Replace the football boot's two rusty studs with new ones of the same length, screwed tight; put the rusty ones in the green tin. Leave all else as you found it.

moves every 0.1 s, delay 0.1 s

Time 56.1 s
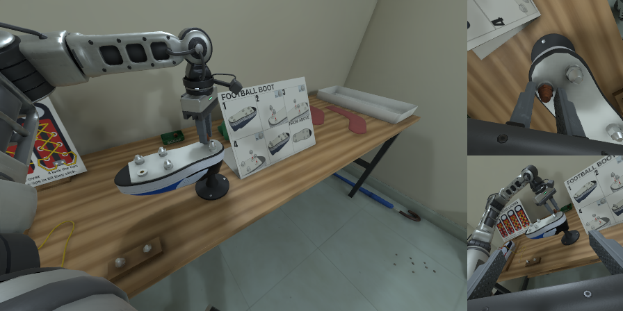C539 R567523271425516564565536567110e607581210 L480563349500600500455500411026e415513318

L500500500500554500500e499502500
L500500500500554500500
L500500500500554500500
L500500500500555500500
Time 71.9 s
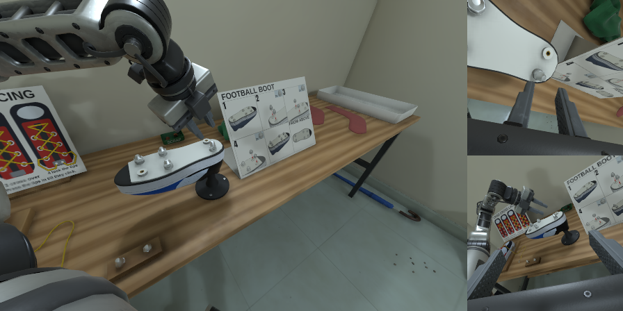C539 R567523271425516564565536567110e607581210 L487547330521588542565455561029e405505308

L533488457496513499500
L530490460497512499500
L526492466497511499500
L521493473497509498500
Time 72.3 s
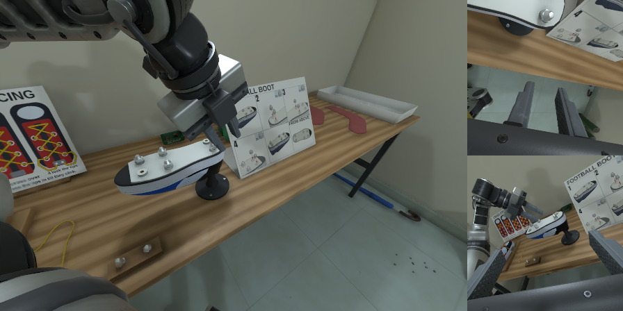C539 R567523271425516565565536567110e607581210 L500542313529590534576457550029e415495310

L512496485
hold
L501500500
hold
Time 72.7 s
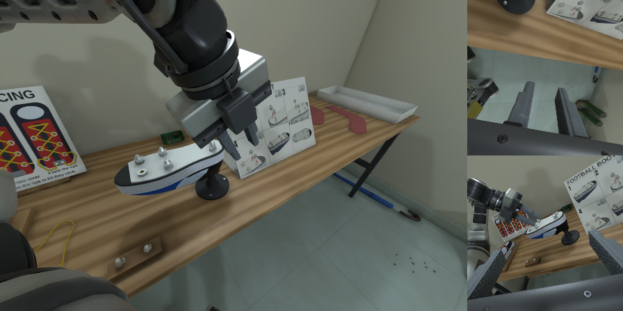C539 R567523271425516564565536567110e607581210 L504541307532590530578457546029e417494310

B500500501
B500500507
B499500518
B499500532
R499500500 L499500500 B498500544
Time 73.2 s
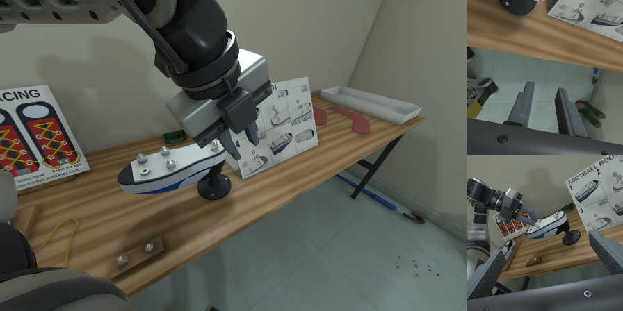C539 R567523271425516564565536567110e607581212 L504541307532590530578457546029e416494309

R499500501 B498500555
L499500500 B497500563
B497500570
L499500500 B497500574
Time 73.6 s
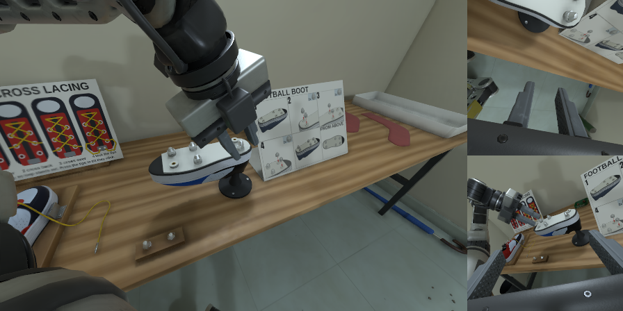C539 R566523271425516564565536567110e607581213 L504541307532590530578457546029e414494308

B497500576
B497499575
R500500500 B497499572
B497500567
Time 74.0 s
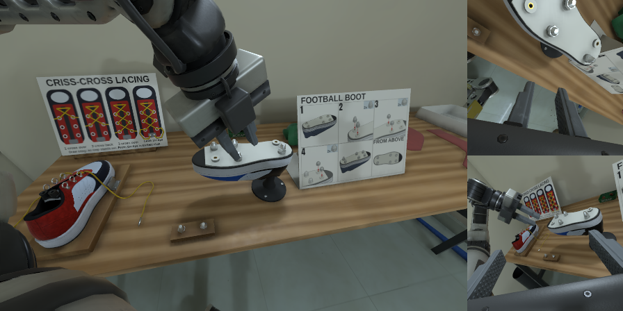C539 R566523271425516564565536567110e607581210 L504541307532590530578457546029e417494310

B498500559
B498500550
L501500500 B498500538
B499500526
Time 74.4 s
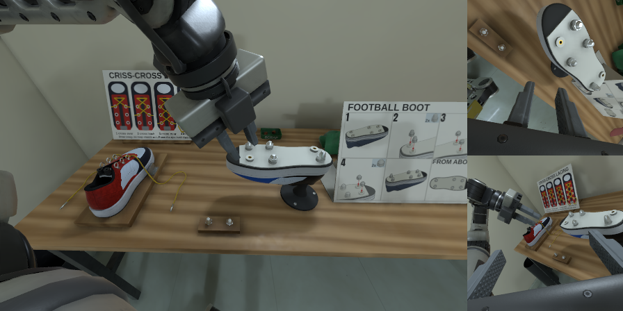C539 R566523271425516564565536567110e607581212 L504541307532590530578457546029e416494309

R500500499 L501500500 B500500512
R501500499
hold
hold
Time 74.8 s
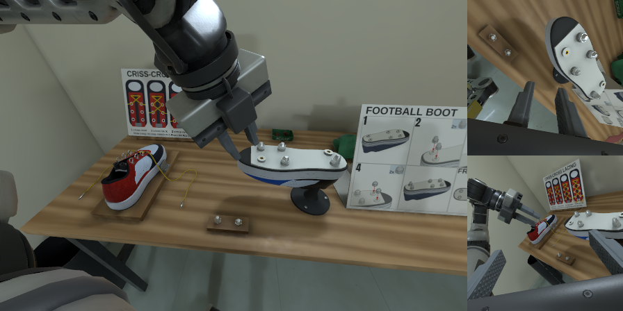C539 R566523271425516564565536567110e607581210 L504541307532590530578457546029e417494310

L500500500
hold
hold
L500505500502507503500
L499511499503514506500
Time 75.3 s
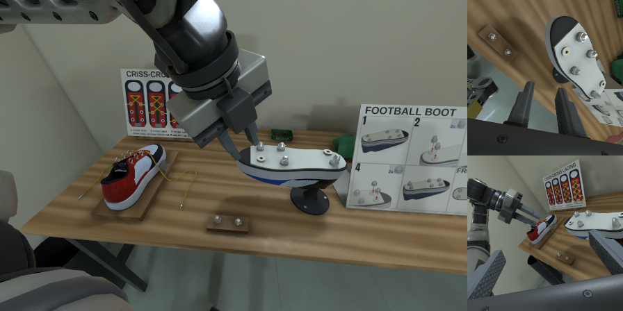C539 R567523271425516564565536567110e607581210 L504541307532590530578457545029e417494310

L499513499503517507500
L500512499503517507500
L500512499504516507500
L499513499504516507500
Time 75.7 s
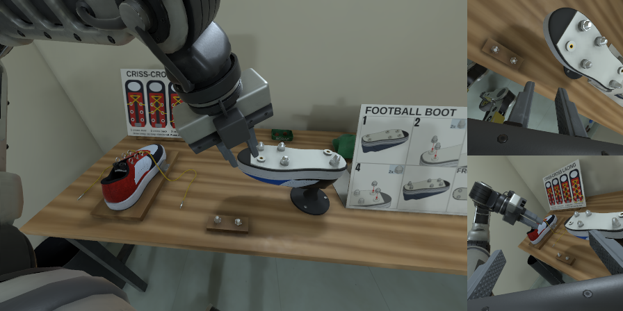C539 R567523271425516565565536566110e607581210 L504547307529592527592466519029e419497313

L499512499503517507500
L499512499503517507500
L500512499503517507500
L500513499503517507500
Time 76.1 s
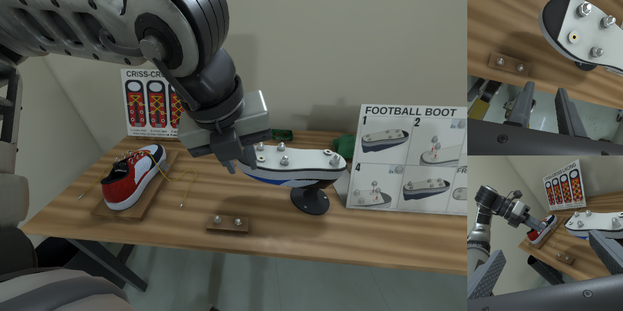C539 R567523271425516565565536566110e607581210 L504552306526594524597475493029e421499315

L500512499502517506500e503503503
L499512499502517506500
L499512499502517506500
L499512499502517506500
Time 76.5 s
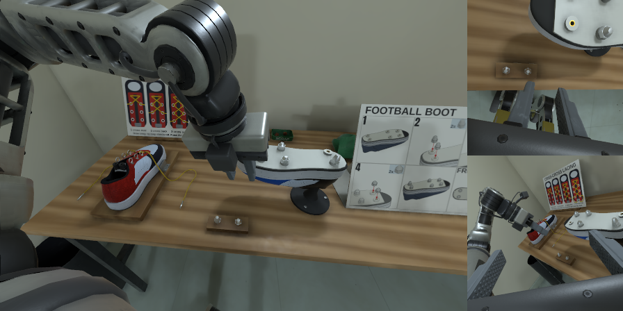C539 R567522271425516564565536567110e607581210 L503557306523595521594485468029e423501317

L499512499502517506500
L499512499502517505500
L500513499502518505500
L500513499502518505500
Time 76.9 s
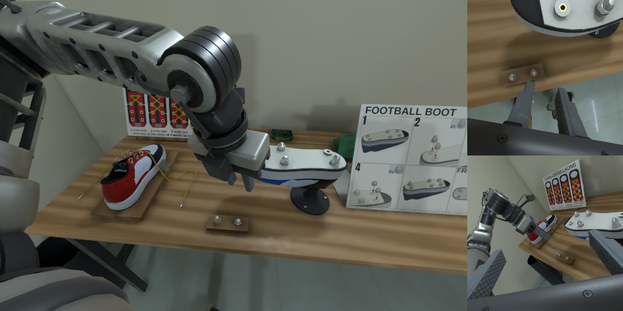C539 R567522271425516564565536567110e607581210 L503563305520596519583493444029e424504319

L499512499502517506500
L499512499501517505500e504503503
L500512499501518505500
L500512499501518505500
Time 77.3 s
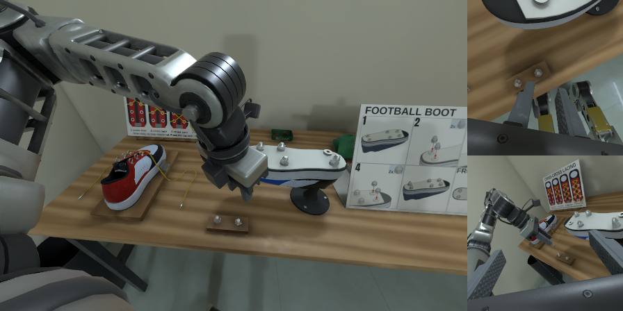C539 R567523271425516565565536567110e607582210 L503568305517597516565501424029e426506321

L499512499501517505500
L499512500501517504500
L499512499501518504500
L500512499501518504500
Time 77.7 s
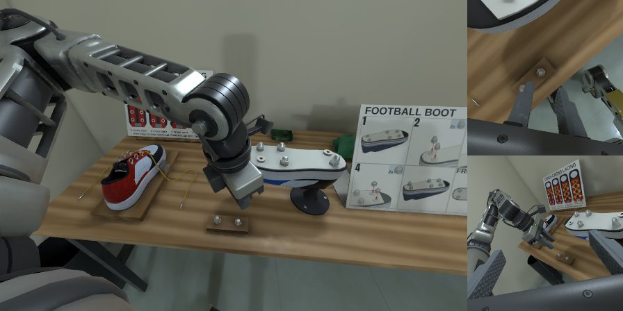C539 R567523271425516564565536567110e607582210 L502574305514598513543506410029e428509323

L500512499500518504500
L499512499500518504500
L499512499500518504500e505503502
L500512500500518504500
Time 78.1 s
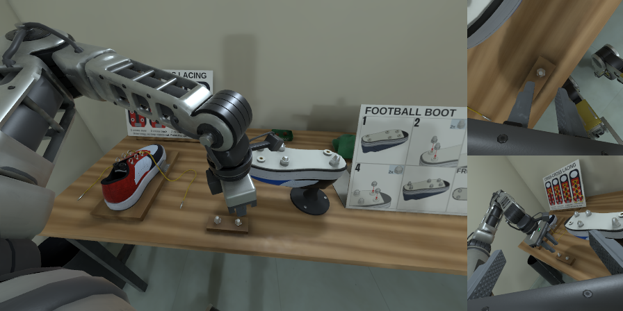C539 R567523271425516564565536567110e607582210 L502579304511599510517508402029e430512324

L500512500500518504500
L499512500500518504500
L499511501499518504500
L499511502499518503500
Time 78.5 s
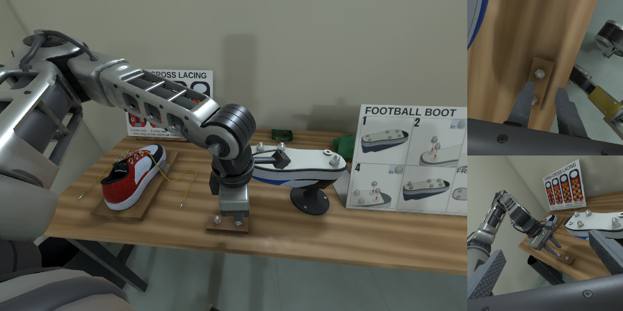C539 R567523271425516565565536567110e607582210 L502584304507600507489508401029e432514325

L500511502499518503500
L500511503499517503500
L500510503498518504500
L499510504498518504500
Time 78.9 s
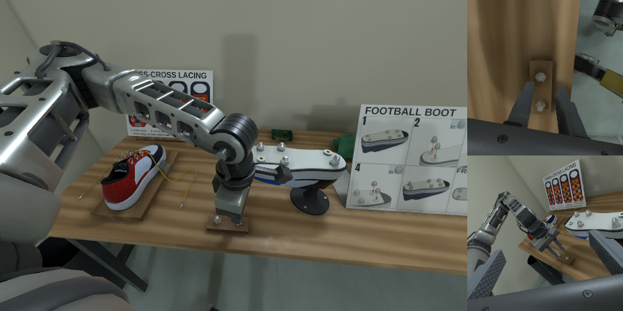C539 R567523271425516565565536567110e607581210 L502589306504600503463504407029e433517326

L499510505498518503500
L500509506498517503500e502503502
L500505504499510502500e502500501
Le501499500
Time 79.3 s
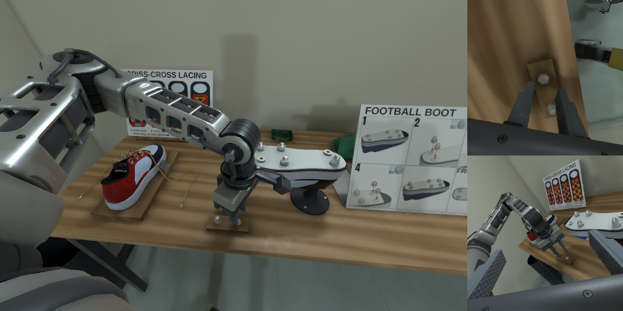C539 R567523271425516565565536566110e607582210 L502592308500600500443500418029e435519327

L500500500
L500500500500500500500
hold
L500501500
L500509500500501500500
L501517500
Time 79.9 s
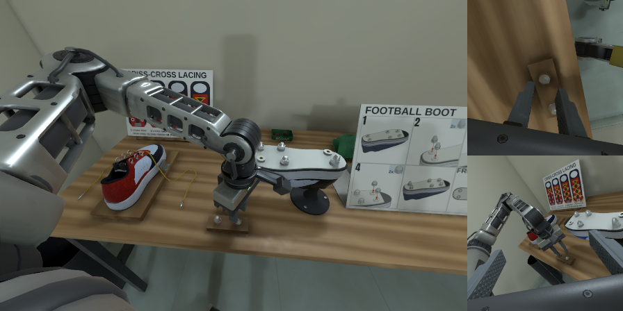C539 R567523271425516564565536567110e607581210 L502593308500600500443500418029e435520327

L501520500500501500500
L501518500
L500514501
L500510500
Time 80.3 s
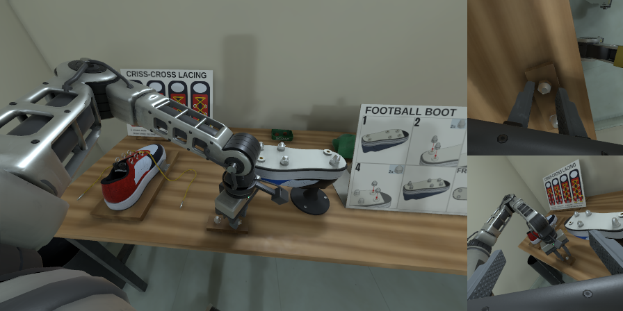C539 R567523271425516564565536567110e607581210 L502601308500600500442500419029e437524328

L500505500
L500502500
hold
L500500500499500500471
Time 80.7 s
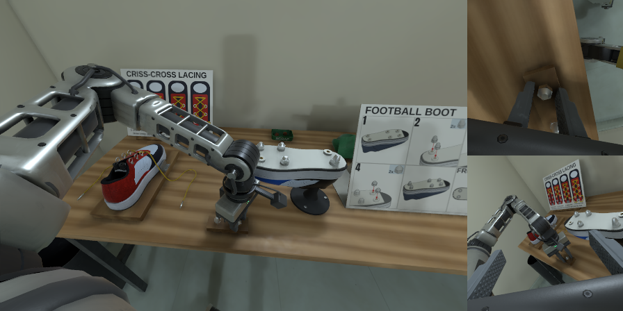C539 R567523271425516564565536567110e607581210 L502603308500600500442500419029e437525328

hold
hold
hold
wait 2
L499485496500499500500
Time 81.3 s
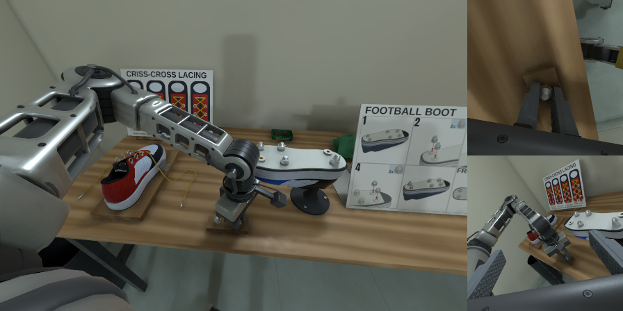C539 R567523271425516564565536567110e607581210 L502603308500600499442499419016e437525328

L499470491500496500500
L499465483501490500500e498478497
L498466478500484500500e503477495
L499462482500482500500
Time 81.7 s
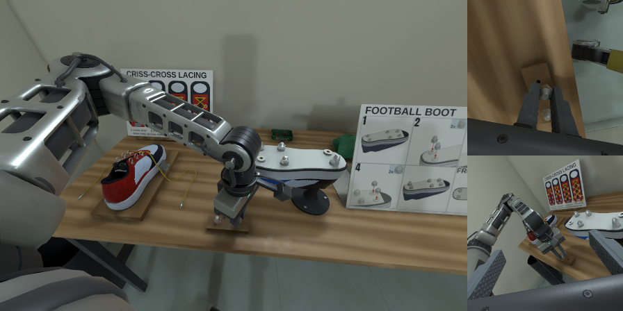C539 R567523271425516564565536567110e607582210 L502591303500600500451500413016e436517327

L499457492500481500500
L500455498499481500500
L501455502499481500500
L505458508500481500500
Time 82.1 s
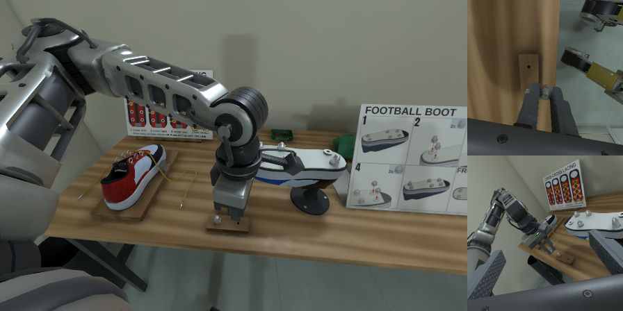C539 R567522271425516564565536567110e607581210 L501572299501600500477500403016e433507323

L508463516500481500500e501481492
L512469525500481501500
L515475533500482501500
L518483538500482500500
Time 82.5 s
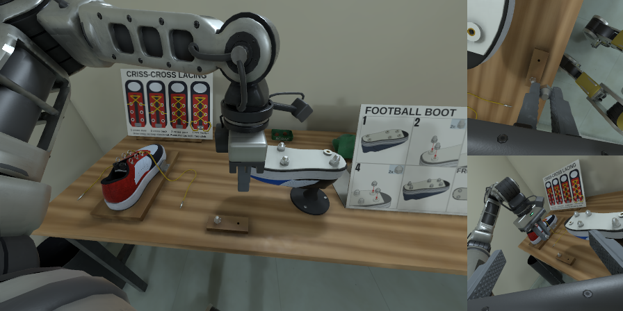C539 R567523271425516565565536567110e607581210 L505557308500600500505500400016e435501321

L519490538500482500500
L518498535501483500500
L516504530501485500500
L512506524501489499500
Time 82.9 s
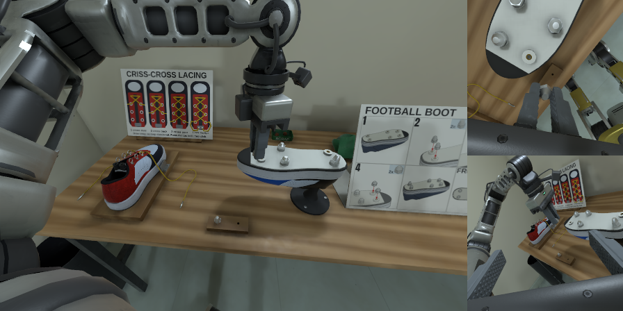C539 R567523271425516565565536566110e607581210 L513554323500600499531500405016e442501322

L509505517500489499500e509499500
L505503509500473500500
L502500503501455500500
L500500500501446500500
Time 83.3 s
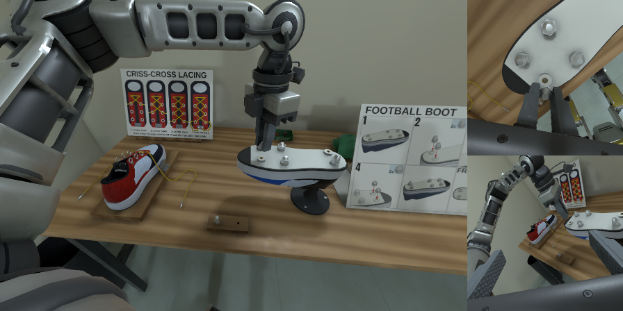C539 R567522271425516564565536566110e607581210 L517555329500600499560499420016e445500322

L500500500500445500500
L500500500500444500500e501488494
L500500500500444500500
L500500499500444500500
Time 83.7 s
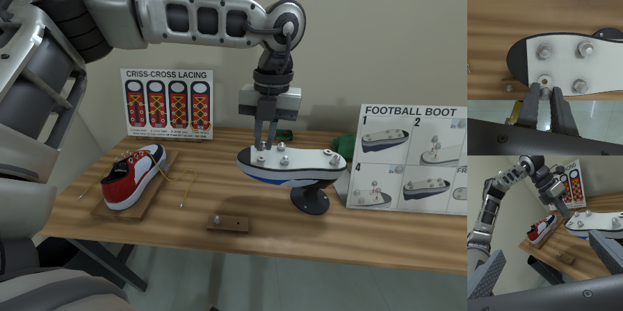C539 R567523271425516564565536567110e607581210 L517555329500600500599500490016e445495319

L500500500500444500500e502487492
L500500500500444500500
L500500500500444500500
L500500500500444500500
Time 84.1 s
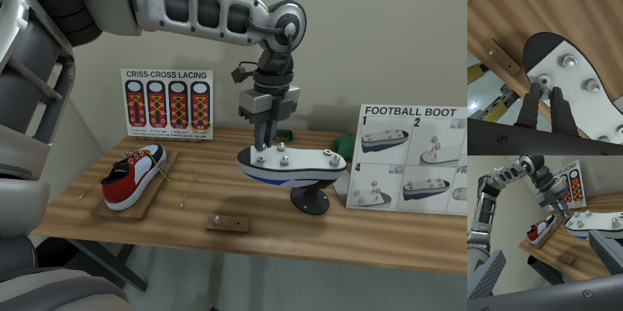C539 R567523271425516565565536567110e607581210 L517556329500600500581500558016e446491317

L500499500500447500500e504486489
L500499500500460499500
L500500500500475500500
L500501500500488500500
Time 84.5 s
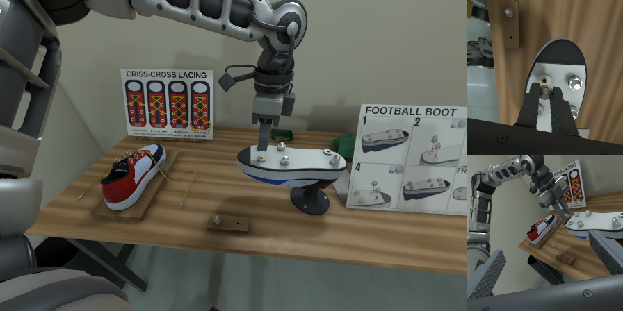C539 R567523271425516564565536567110e607581210 L517555329500600500521500598016e448486313

L500500500500496500500
hold
hold
L500508500
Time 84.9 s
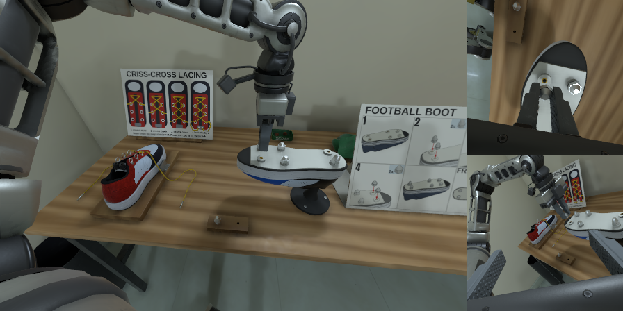C539 R567522271425516564565536567110e607581210 L517555329500600500510500599016e448485312

L500515499
L500515499
L500511500
L500508500
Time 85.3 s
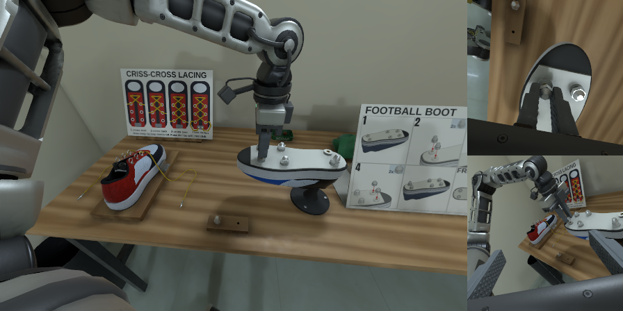C539 R567522271425516564565536567110e607581210 L517560329500600500510500599016e449486313

L499506500
hold
hold
L500502500499513500500
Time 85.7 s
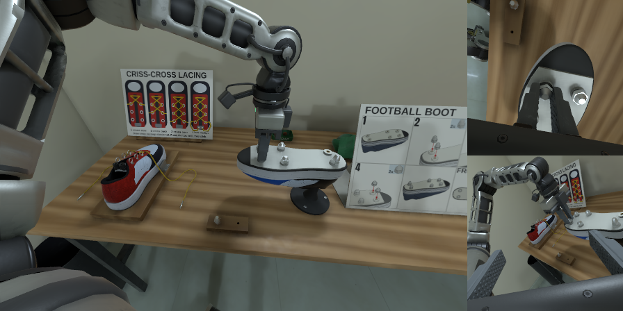C539 R567523271425516565565536567110e607581210 L517562329500600500511500599016e449487314

L500502500499528500500
L500502500500541500500
L500502500500550500500
L500502500500554500500
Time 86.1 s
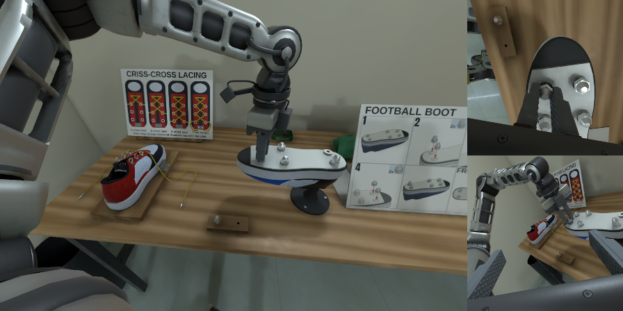C539 R567523271425516564565536567110e607581210 L517562329500600500553500585016e448490316

L500502500500554500500
L500502500500554500500e497510506
L500502501500554500500
L500502501500554500500
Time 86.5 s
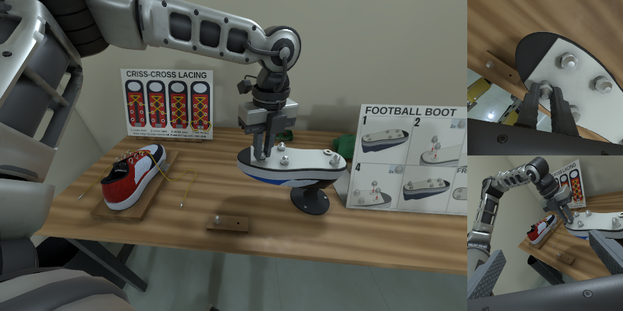C539 R567522271425516565565536567110e607581211 L517562329500600500599500512016e446496320

L500502501500554500500
L500502501500554500500
L500502501500554500500
L500502501500554500500e499508504
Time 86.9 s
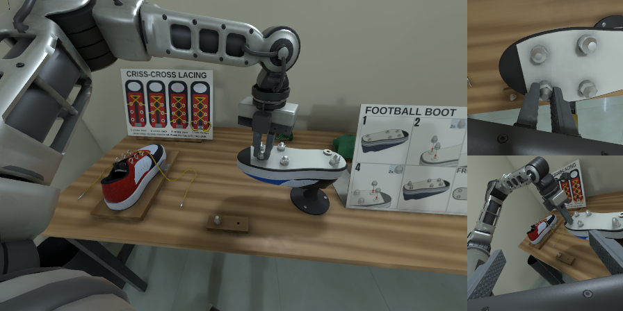C539 R567522271425516565565536567110e607581211 L517562329500600500584500446016e445500322

L500502500500554500500
L500502500500554500500
L500502500500554500500
L500502500500554500500
